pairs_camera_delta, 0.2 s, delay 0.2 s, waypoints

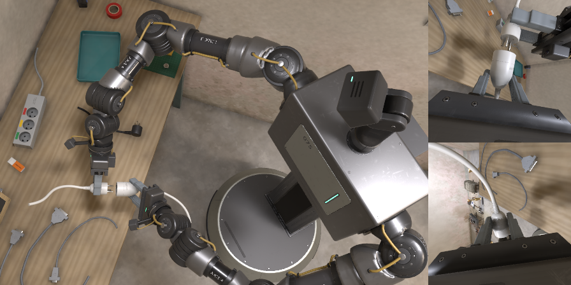R -348 133 1400, -18 89 42, -25 -46 86, 32. L -248 141 1443, -66 -45 61, 20 -88 -43, 42. Camera 1617, 10 -33 -94

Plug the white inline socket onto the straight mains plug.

R: position x=+19 y=+4 z=+11 rotation rx=-0.3 ry=+1.0 rz=-1.7 grip=-32 | L: position x=+0 y=+0 z=+0 rotation rx=-0.3 ry=-0.3 rz=-0.2 grip=-10
